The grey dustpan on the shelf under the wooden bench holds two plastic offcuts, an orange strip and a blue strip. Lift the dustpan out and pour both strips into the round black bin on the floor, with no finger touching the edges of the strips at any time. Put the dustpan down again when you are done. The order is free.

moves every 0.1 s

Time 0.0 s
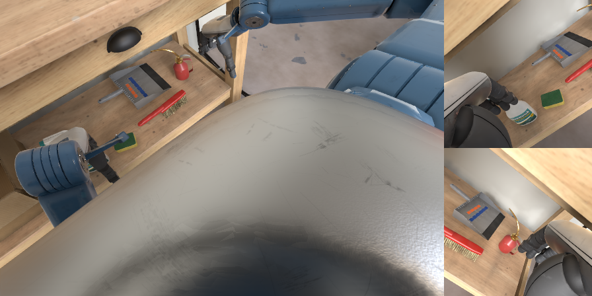C565 R500644408500600501432499573136t521485675i530648677m506649678r482650673l460647646e629562363 L417646308500600500568500426137t521515675i530352677m506351678r482350673l460353646e444664208 E457565

R501498499 L500499499
E510494
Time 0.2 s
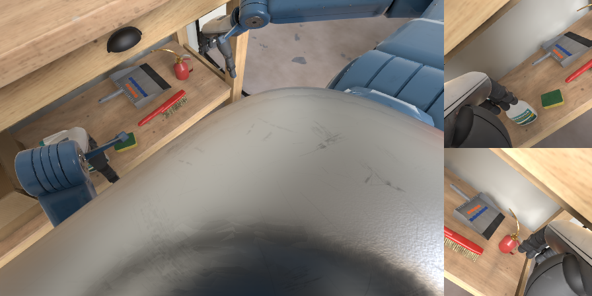C565 R500644408500600501432499573136t521485675i530648677m506649678r482650673l460647646e629562363 L417646308500600500568500426137t521515675i530352677m506351678r482350673l460353646e444664208 E457564

R500499499 E535480
R500499499 E567462
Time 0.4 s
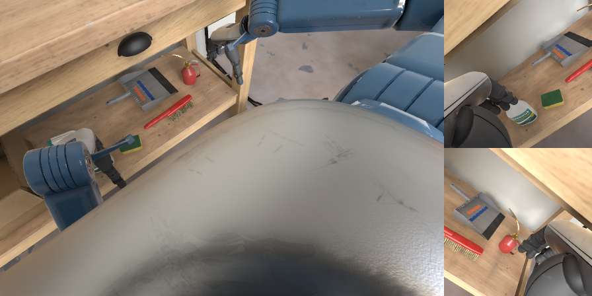C563 R507644408500600501435499576136t521485675i530648677m506649678r482650673l460647646e634562358 L420647311500600500565500424137t521515675i530352677m506351678r482350673l460353646e443665210 E461562

E591448
E597444
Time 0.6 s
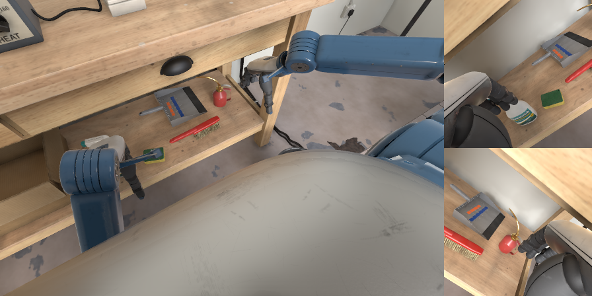C558 R527644403500600501449499586136t521485675i530648677m506649678r482650673l460647646e644562333 L425647322500600500551500414137t521515675i530352677m506351678r482350673l460353646e432665219 E473556

E581453
E551471
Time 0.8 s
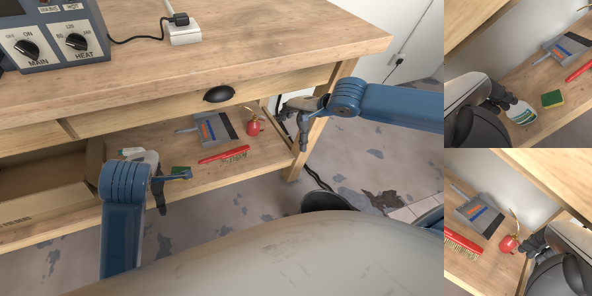C551 R562649390500600501467499595136t521485675i530648677m506649678r482650673l460647646e662567297 L446651332500600500532500405137t521515675i530352677m506351678r482350673l460353646e431669229 E483550

hold
hold
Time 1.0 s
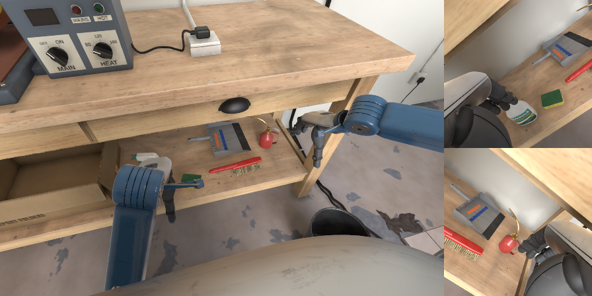C548 R578650386500600501475500597136t521485675i530648677m506649678r482650673l460647646e670568286 L458652338500600500524500403137t521515675i530352677m506351678r482350673l460353646e434670236 E486548

hold
hold
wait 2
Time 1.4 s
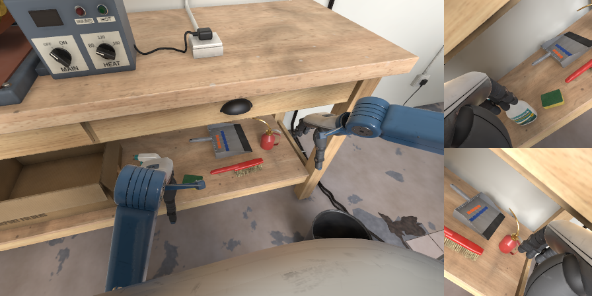C548 R579650385500600501476500597136t521485675i530648677m506649678r482650673l460647646e671568284 L459652338500600500524500403137t521515675i530352677m506351678r482350673l460353646e434670237 E486548

R493506504503499501500t500502501i500498501m500498500r500498500l500498501
R484513509505498502500t500505501i500495501m500494500r500494500l500496502
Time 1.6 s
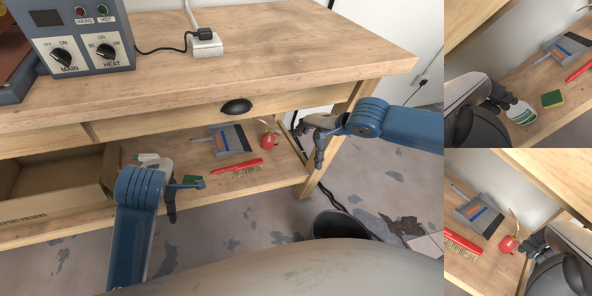C548 R579651386500600502475498597136t521485675i530648677m506649678r482649673l460646646e670572284 L459652338500600500524500403137t521515675i530352677m506351678r482350673l460353646e434670237 E486548

R477520514507497502500t500508501i500491501m500491500r500491500l500494503
R474521517508497502500t500510501i500492500m500490500r500490500l500494503
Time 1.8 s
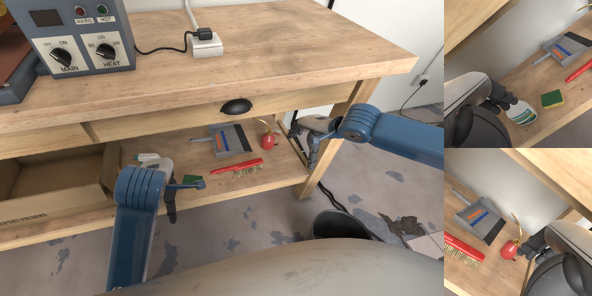C548 R574655390498600506473494596131t521490676i530641679m506643678r482644673l460643648e667586283 L459652338500600500524500403137t521515675i530352677m506351678r482350673l460353646e434670237 E486548

R473523518508497502500t500511500i500494499m500489500r500490500
R472522518507497502500t500511500i500494499m500489500r500490500l500497502
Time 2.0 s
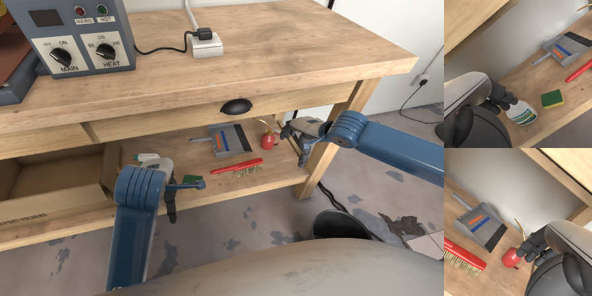C548 R568660394497599511471489595118t521497677i530636679m506637678r482637673l460639650e663598284 L459652338500600500524500403137t521515675i530352677m506351678r482350673l460353646e434670237 E486548

R472522519507498502500t500510500i500492500m500489500r500489500l500496502
R473521519507498502500t500510500i500491500m500490500r500489500l501495502
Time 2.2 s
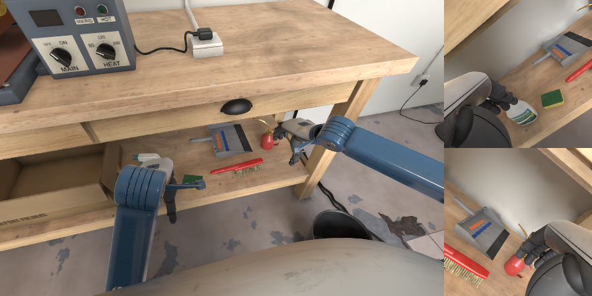C548 R563665398496599515470485594105t521504677i530631678m506629678r482630673l460638651e658608286 L459652338500600500524500403137t521515675i530352677m506351678r482350673l460353646e434670237 E486548

R473520519506498502500t500511500i500490500m500490500r500489500l501494503
R472520520505499502500t500511500i500490500m500489500r500490500l501494503
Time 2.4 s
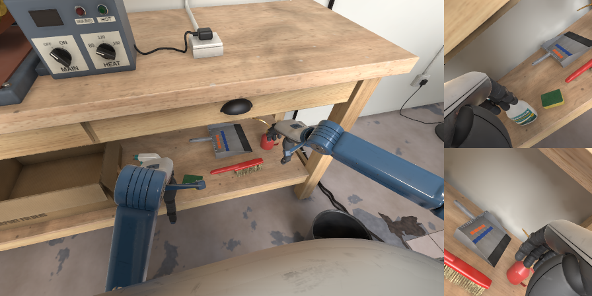C548 R557669402494598518468481593092t521510677i530625678m506623678r482623673l461634652e652616287 L459652338500600500524500403137t521515675i530352677m506351678r482350673l460353646e434670237 E486548

R472520521504499502500t500510500i500490500m500489500r500490500l500492503
R472520521504499501500t500509500i500490500m500489500r500489500l500492502
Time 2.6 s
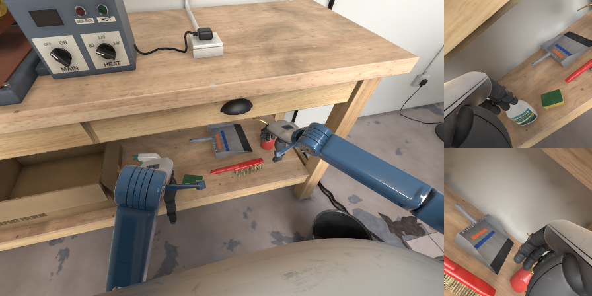C548 R551674407493598520468479592079t521517677i530618678m506615678r482616673l461629654e646623290 L459652338500600500524500403137t521515675i530352677m506351678r482350673l460353646e434670237 E486548

R473518521504500501500t500509500i500489500m500489500r500489500l500491501
R472519521503500501500t500509500i500489500m500489500r500489500l500491500
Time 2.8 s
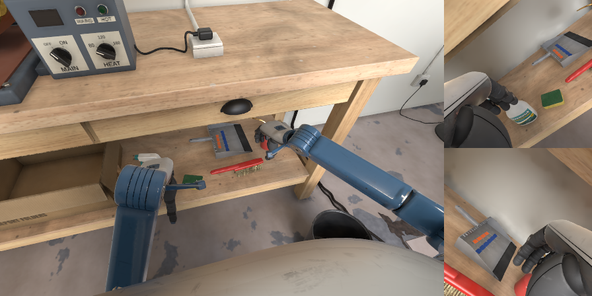C548 R545678412492597521468477592066t521522677i530611678m506608678r482609673l461623656e639629292 L459652338500600500524500403137t521515675i530352677m506351678r482350673l460353646e434670237 E486548

R472518522t500509500i500489500m500489500r500489500l500491500
R472518522t500509500i500489500m500495500r500495500l500490500
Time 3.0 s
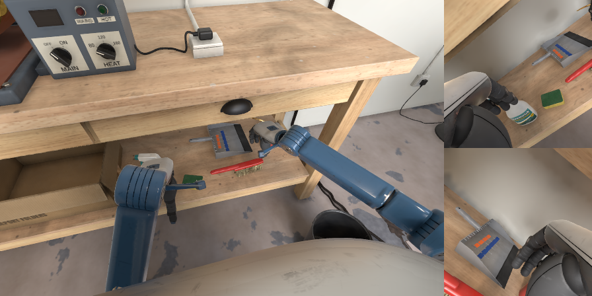C548 R539683417492597522467477592053t521528677i530604678m506601678r482602673l461616655e632634296 L459652338500600500524500403137t521515675i530352677m506351678r482350673l460353646e435670237 E486548

R472517522502500500500t500509500i500494500m500495500r500495500l500490500
R472517523t500503500i500494500m500496500r500496500l500490500
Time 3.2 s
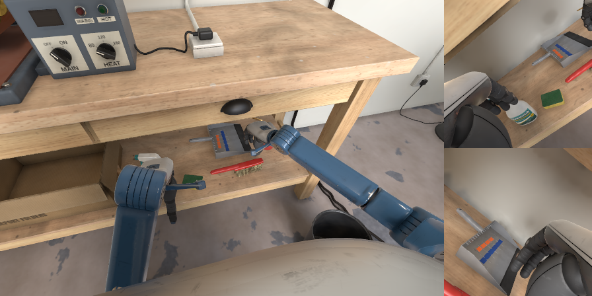C548 R533687421492597522467476591043t521534677i530598678m506599678r482599673l461610655e625638300 L459652338500600500524500403137t521515675i530352677m506351678r482350673l460353646e435670237 E486548

R472517522502500501500t500503500l500490500
R472518522t500502499i500496499m500499499l500492500
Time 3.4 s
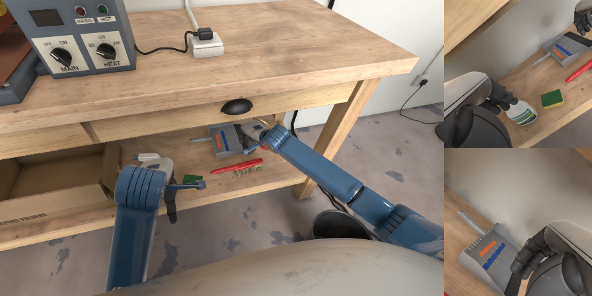C548 R527691426492597523467476591039t522535677i530595678m506595678r482596673l461603655e618641303 L459652338500600500524500403137t521515675i530352677m506351678r482350673l460353646e435670237 E486548

R472518522t500509498i500495498m500498499e467510516
R472517522t500502500i500501500m499500500l500500499
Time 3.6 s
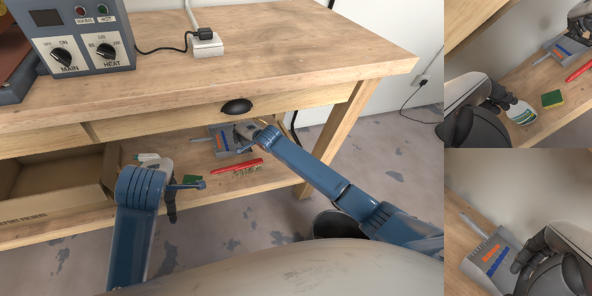C548 R521695431491597523467476591034t522538676i529593677m506595677r482596673l461599655e611643307 L459652338500600500524500403137t521515675i530352677m506351678r482350673l460353646e435670237 E486548

R474517522t500501500i501500500m500499500l500500499
R475516520502500500500t500504499i500498500m500499500
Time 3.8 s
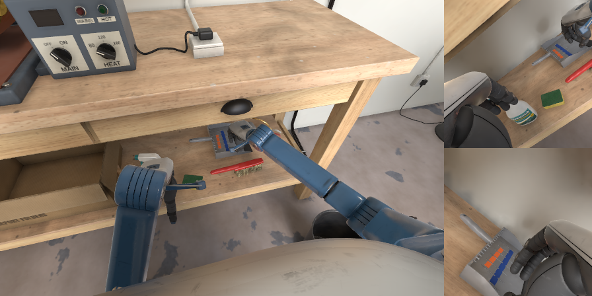C548 R515699436491597523467476591033t521540676i530594678m505595677r482596673l461599655e604645311 L459652338500600500524500403137t521515675i530352677m506351678r482350673l460353646e435670237 E486548

R479513517t500498500i500501500m500501500l500499500
R484510513t500497501
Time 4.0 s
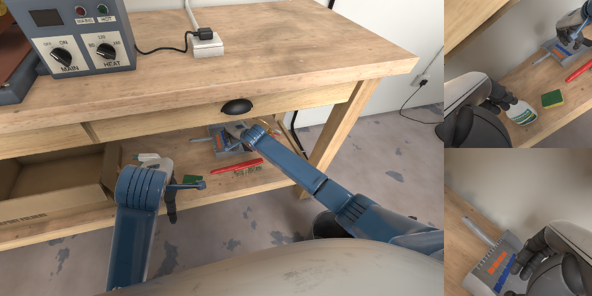C548 R510702440491597523466475591030t522542675i530592677m506594677r482596673l461599654e598646313 L459652338500600500524500403137t521515675i530352677m506351678r482350673l460353646e435670237 E486548

R492505507
hold
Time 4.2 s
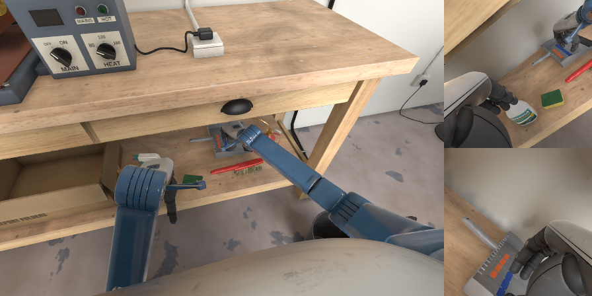C548 R508704442491597523466475591036t521538677i530595678m505596677r482596673l461598655e595646315 L459652338500600500524500403137t521515675i530352677m506351678r482350673l460353646e435670237 E486548

hold
hold
